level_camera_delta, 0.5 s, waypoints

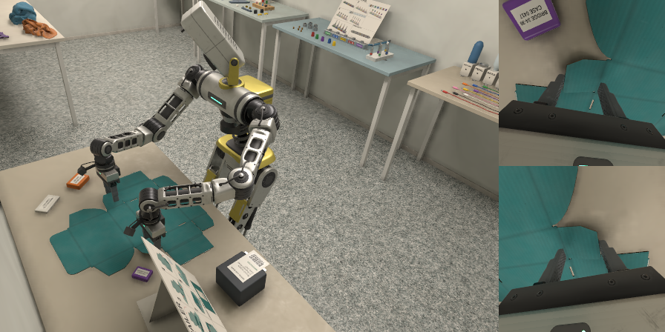R -472 996 1140, 7 99 -8, -64 11 76, 61. L -267 995 899, -6 100 8, -65 -10 76, 61. Base. Camera 1030, 4 58 81, 100 -7 0

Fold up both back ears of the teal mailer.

R496511505491500492499 L504512495509501508498 B500500500
